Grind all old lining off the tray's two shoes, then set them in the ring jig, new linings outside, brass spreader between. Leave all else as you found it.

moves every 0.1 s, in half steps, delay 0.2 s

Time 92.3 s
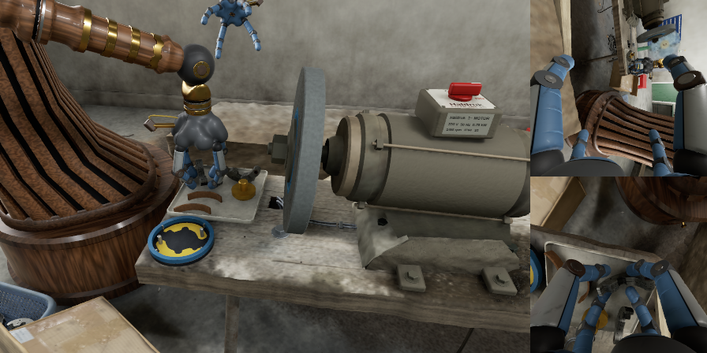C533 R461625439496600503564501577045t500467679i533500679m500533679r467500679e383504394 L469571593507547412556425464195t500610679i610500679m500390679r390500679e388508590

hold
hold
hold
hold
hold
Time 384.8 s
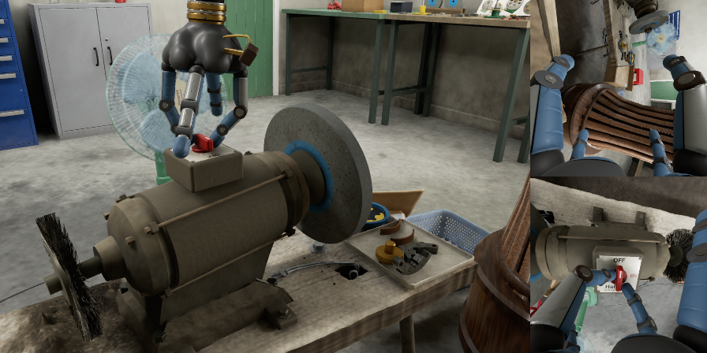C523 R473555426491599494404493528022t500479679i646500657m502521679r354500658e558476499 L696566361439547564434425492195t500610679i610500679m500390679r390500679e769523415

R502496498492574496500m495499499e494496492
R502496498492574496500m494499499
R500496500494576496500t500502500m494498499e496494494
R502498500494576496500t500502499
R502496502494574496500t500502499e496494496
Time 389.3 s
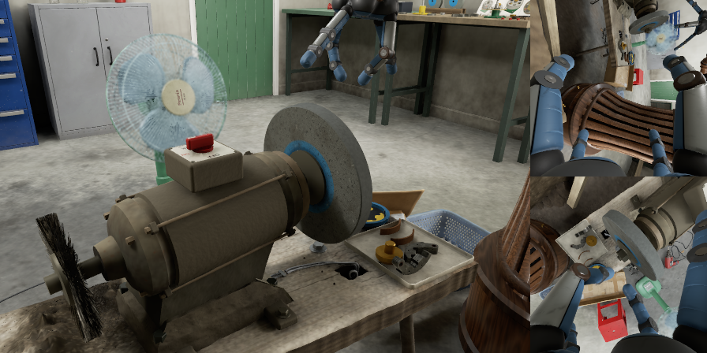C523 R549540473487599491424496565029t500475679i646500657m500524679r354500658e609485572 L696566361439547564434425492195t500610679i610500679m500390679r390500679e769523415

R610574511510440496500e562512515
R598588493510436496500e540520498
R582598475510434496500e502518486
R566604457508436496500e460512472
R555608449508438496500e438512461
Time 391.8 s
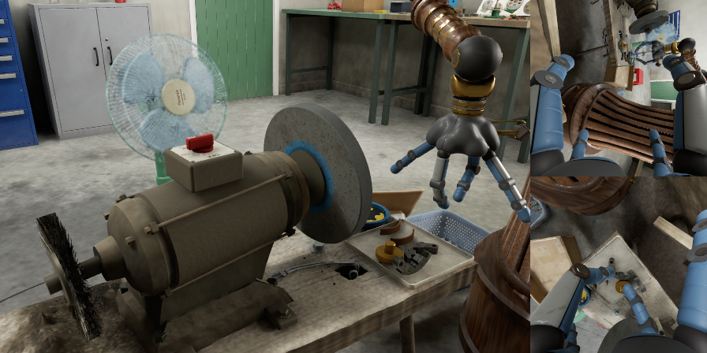C523 R596599457500600500420500440029t500475679i646500657m500525679r354500658e602495556 L696566361439547564434425492195t500610679i610500679m500390679r390500679e769523415

hold
hold
hold
hold
hold
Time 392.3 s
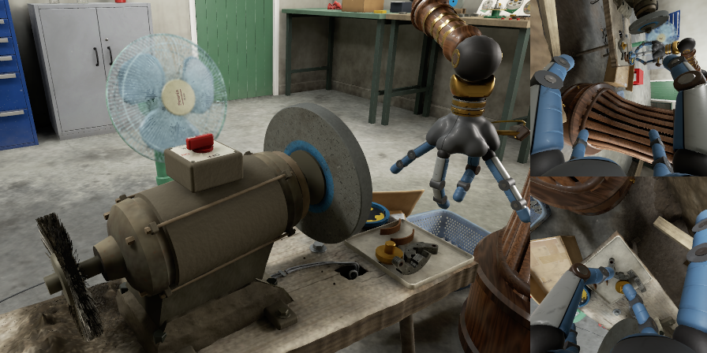C523 R596599457500600500420500440029t500475679i646500657m500525679r354500658e602495556 L696566361439547564434425492195t500610679i610500679m500390679r390500679e769523415

hold
hold
hold
hold
hold
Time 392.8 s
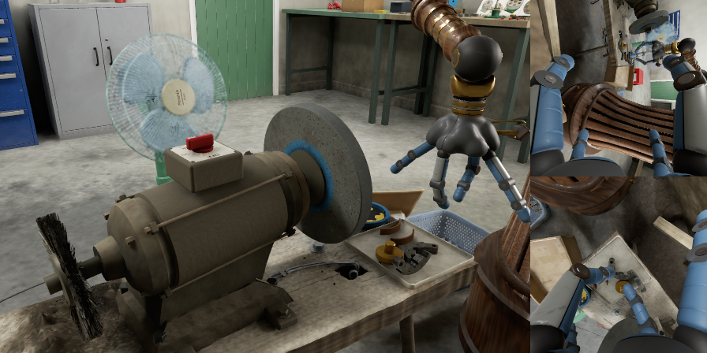C523 R596599457500600500420500440029t500475679i646500657m500525679r354500658e602495556 L696566361439547564434425492195t500610679i610500679m500390679r390500679e769523415

hold
hold
hold
hold
hold
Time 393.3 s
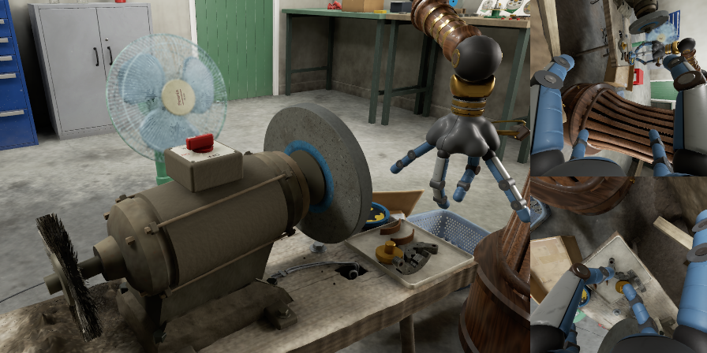C523 R596599457500600500420500440029t500475679i646500657m500525679r354500658e602495556 L696566361439547564434425492195t500610679i610500679m500390679r390500679e769523415

hold
hold
hold
hold
hold
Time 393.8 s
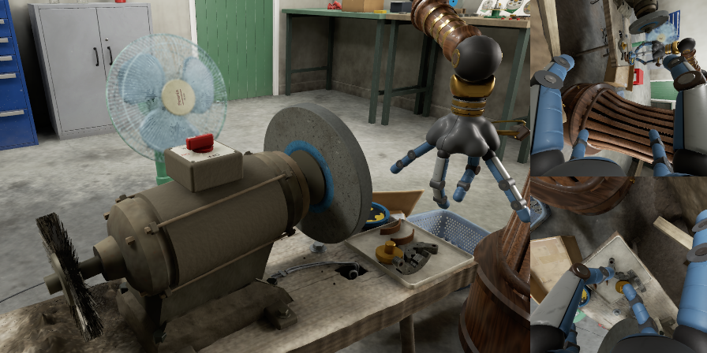C523 R596599457500600500420500440029t500475679i646500657m500525679r354500658e602495556 L696566361439547564434425492195t500610679i610500679m500390679r390500679e769523415

hold
hold
hold
hold
hold
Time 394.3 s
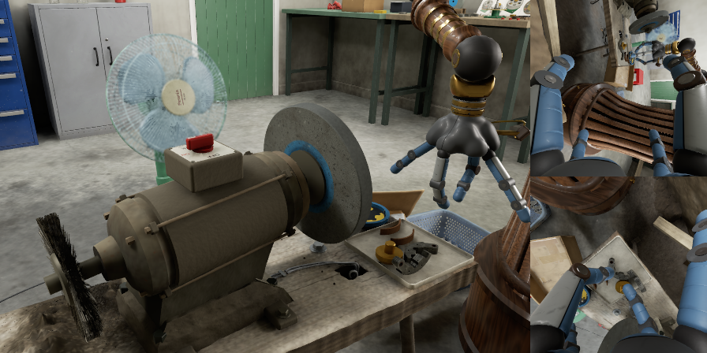C523 R596599457500600500420500440029t500475679i646500657m500525679r354500658e602495556 L696566361439547564434425492195t500610679i610500679m500390679r390500679e769523415

hold
hold
hold
hold
hold
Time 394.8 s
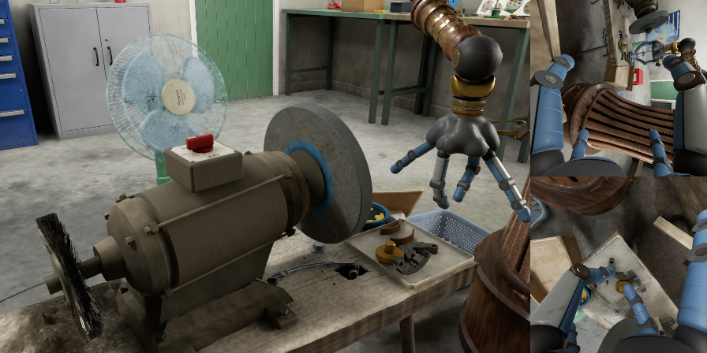C523 R596599457500600500420500440029t500475679i646500657m500525679r354500658e602495556 L696566361439547564434425492195t500610679i610500679m500390679r390500679e769523415

hold
hold
hold
hold
hold
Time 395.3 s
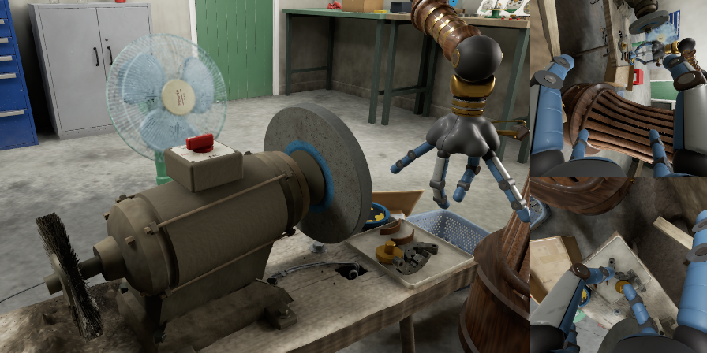C523 R596599457500600500420500440029t500475679i646500657m500525679r354500658e602495556 L696566361439547564434425492195t500610679i610500679m500390679r390500679e769523415

hold
hold
hold
hold
hold
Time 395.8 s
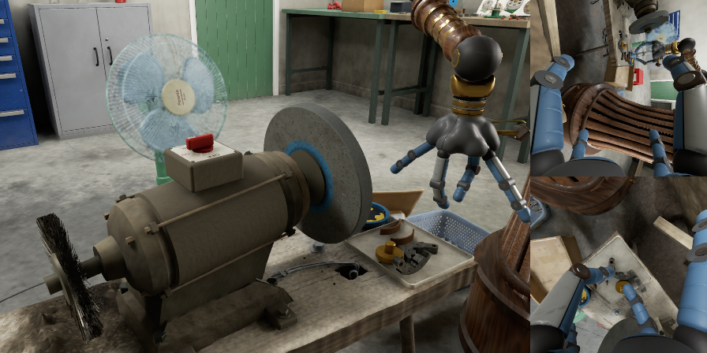C523 R596599457500600500420500440029t500475679i646500657m500525679r354500658e602495556 L696566361439547564434425492195t500610679i610500679m500390679r390500679e769523415

hold
hold
hold
hold
hold
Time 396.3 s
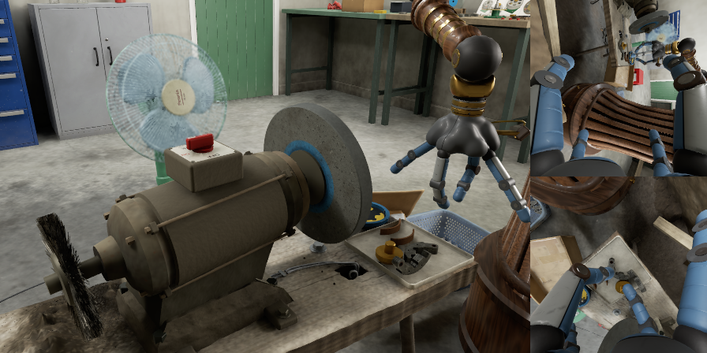C523 R596599457500600500420500440029t500475679i646500657m500525679r354500658e602495556 L696566361439547564434425492195t500610679i610500679m500390679r390500679e769523415

hold
hold
hold
hold
hold
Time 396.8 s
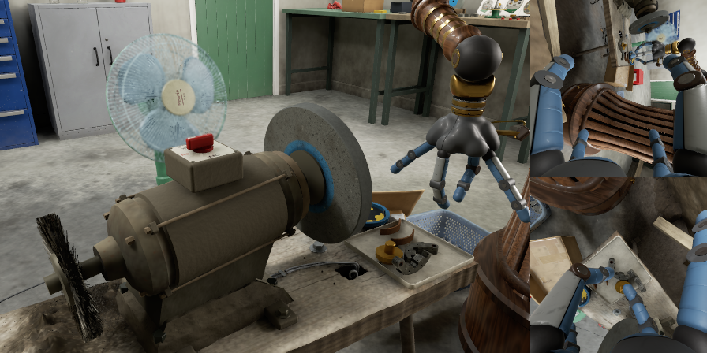C523 R596599457500600500420500440029t500475679i646500657m500525679r354500658e602495556 L696566361439547564434425492195t500610679i610500679m500390679r390500679e769523415

hold
hold
hold
hold
hold
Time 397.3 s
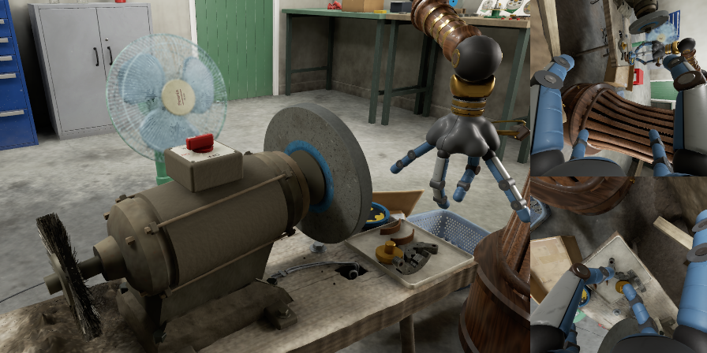C523 R596599457500600500420500440029t500475679i646500657m500525679r354500658e602495556 L696566361439547564434425492195t500610679i610500679m500390679r390500679e769523415

hold
hold
hold
hold
hold
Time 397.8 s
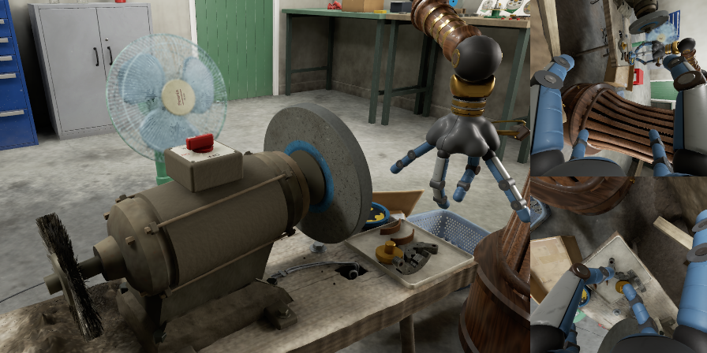C523 R596599457500600500420500440029t500475679i646500657m500525679r354500658e602495556 L696566361439547564434425492195t500610679i610500679m500390679r390500679e769523415

hold
hold
Re508504500
Re528516502
Re544524501
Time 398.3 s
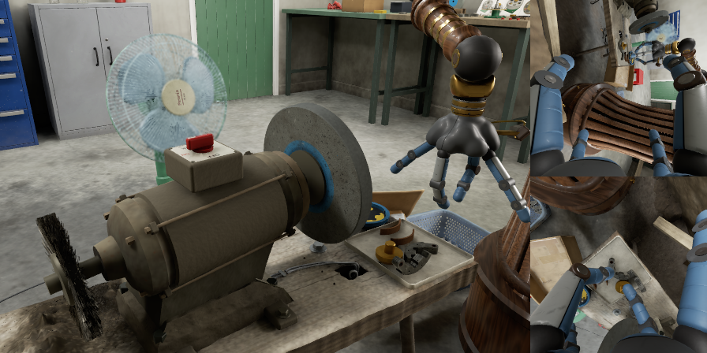C523 R596599457500600500420500440029t500475679i646500657m500525679r354500658e603496556 L696566361439547564434425492195t500610679i610500679m500390679r390500679e769523415

Re550528499
Re550526497
Re550526495
Re550524495
Re550524493
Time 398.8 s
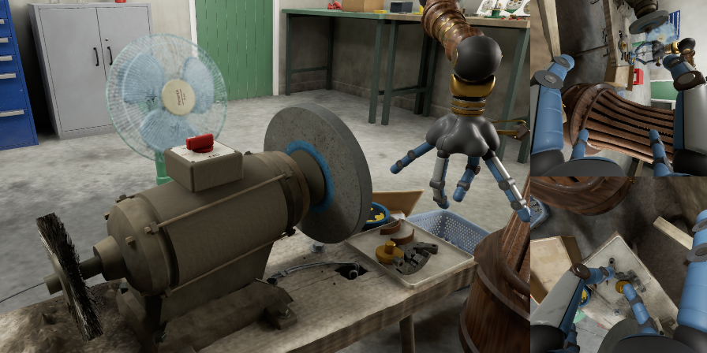C523 R596599457500600500420500440029t500475679i646500657m500525679r354500658e616502556 L696566361439547564434425492195t500610679i610500679m500390679r390500679e769523415

Re550524491
Re548522489
Re546520487
Re546520485
Re546520485
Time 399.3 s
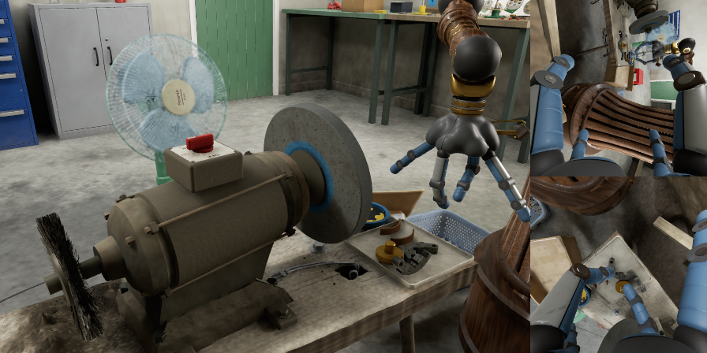C523 R596599457500600500420500440029t500475679i646500657m500525679r354500658e629508554 L696566361439547564434425492195t500610679i610500679m500390679r390500679e769523415

Re544518483
Re542518482
Re542516482
Re542516482
Re540514480
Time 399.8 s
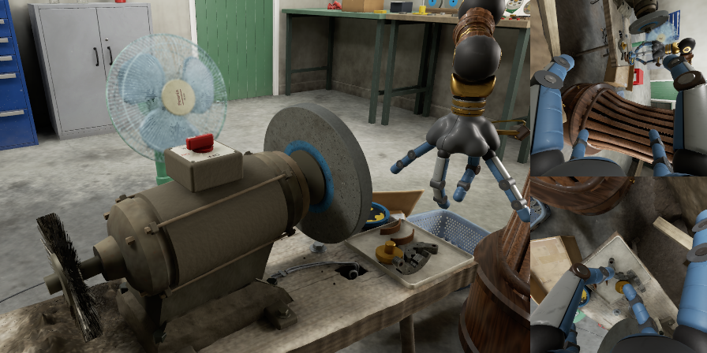C523 R596599457500600500420500440029t500475679i646500657m500525679r354500658e641513550 L696566361439547564434425492195t500610679i610500679m500390679r390500679e769523415

Re538514480
Re536514478
Re536512478
Re536512478
Re534510478
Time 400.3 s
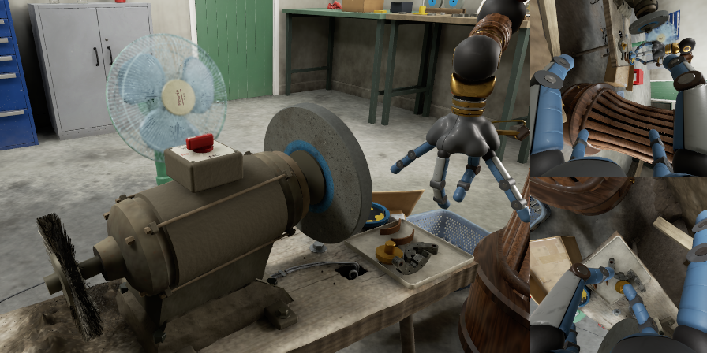C523 R596599457500600500420500440029t500475679i646500657m500525679r354500658e651516545 L696566361439547564434425492195t500610679i610500679m500390679r390500679e769523415

Re532510478
Re530510476
Re530510476
Re530508476
Re528506476
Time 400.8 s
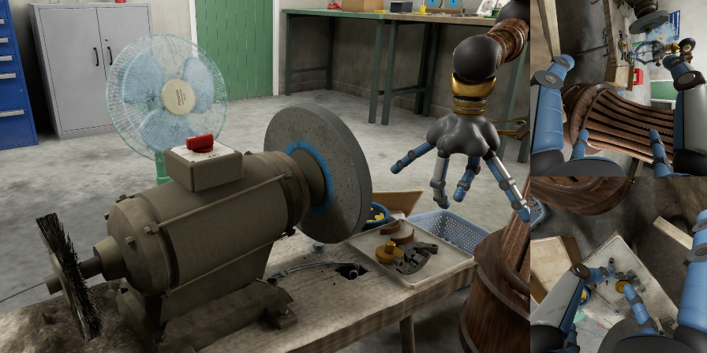C523 R596599457500600500420500440029t500475679i646500657m500525679r354500658e660519539 L696566361439547564434425492195t500610679i610500679m500390679r390500679e769523415

Re526506476
Re526506476
Re526506476
Re524506476
R500500500502490502500t500497500m500503500e514506480
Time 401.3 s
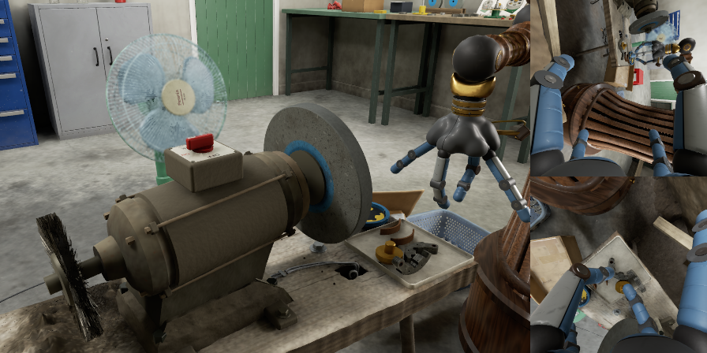C523 R596599457500600500420500440029t500475679i646500657m500525679r354500658e668520532 L696566361439547564434425492195t500610679i610500679m500390679r390500679e769523415

R502504498510460504500t500491500m500509500
R504506496520432506500t500486500m500514500
R504508492524420504500t500483500m500518500
R502508492524418502500t500482500m500519500
R500508492526420498500t500482500m500519500
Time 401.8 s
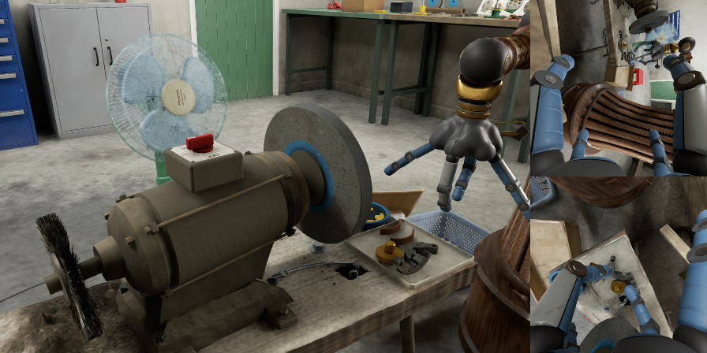C523 R596600457495599509446505416049t500465679i646500657m500534679r354500658e664521531 L696566361439547564434425492195t500610679i610500679m500390679r390500679e769523415

R498508492528422496500t500482500m500519500
R498508490530424494500t500487500m500515500
R496508488530424490500
R494510486532424486500
R492512486534426484500
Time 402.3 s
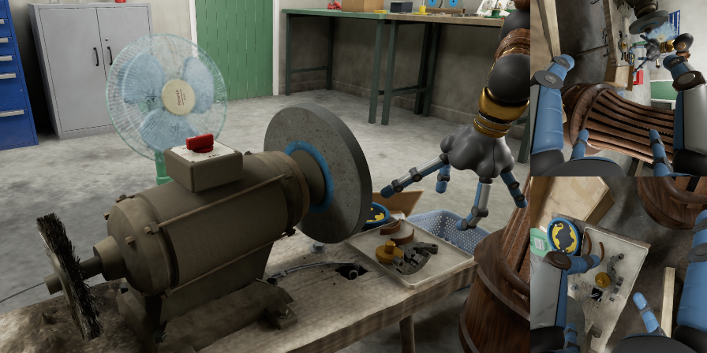C523 R596603455485595528518530406101t500439679i646500657m500560679r354500658e652523526 L696566361439547564434425492195t500610679i610500679m500390679r390500679e769523415

R490510482536428482500
R486510480538428480500
R482512478538430478500
R478514474540432474500
R472514470542434472500
